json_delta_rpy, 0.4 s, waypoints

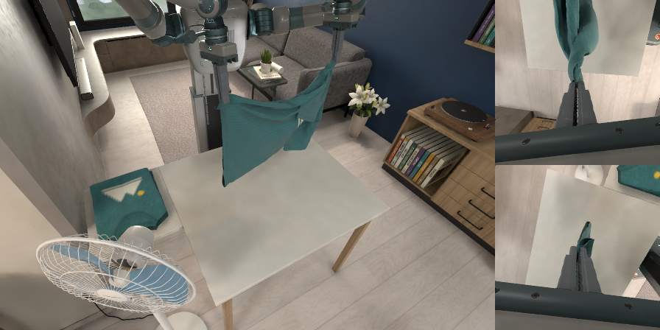R 629 -121 552, 16 5 -99, -94 -30 -17, 5. L 449 419 552, 17 5 -98, -93 -31 -18, 3. Base. Camera 1330 -319 968, -66 27 -70, 35 94 3

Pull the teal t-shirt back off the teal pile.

{"right": {"position": {"x": 0.1, "y": -2.2, "z": 0.1}, "rotation": {"roll": 0.2, "pitch": -0.1, "yaw": 0.1}, "grip": 0.00}, "left": {"position": {"x": 0.0, "y": -1.9, "z": 0.9}, "rotation": {"roll": 0.2, "pitch": 0.1, "yaw": 0.1}, "grip": 0.02}, "base": {"forward": -14.2, "left": 11.3, "turn_left": 7.7}}
